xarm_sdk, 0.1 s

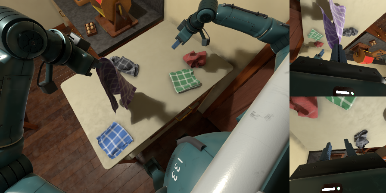R 525 -301 1007, 41 15 -90, -33 94 0, 42. L 475 82 1193, 27 -38 -89, 93 32 15, 2. Base. Camera 153 85 1505, 41 -17 -90, -56 -83 -9
right.set_servo_cartesian([525.2, -301.0, 1007.3, 179.7, 26.0, -160.7])
right.set_gripper_position(322)
left.set_servo_cartesian([474.8, 82.1, 1192.6, 170.6, 26.0, 105.0])
left.set_gripper_position(14)
base.move(0.0, 0.0, 0.0)

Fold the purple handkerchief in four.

right.set_servo_cartesian([517.8, -285.8, 1009.8, 179.9, 28.3, -157.1])
left.set_servo_cartesian([477.0, 85.6, 1193.7, 170.8, 26.5, 111.6])
left.set_gripper_position(40)
base.move(0.0, -0.1, 0.0)
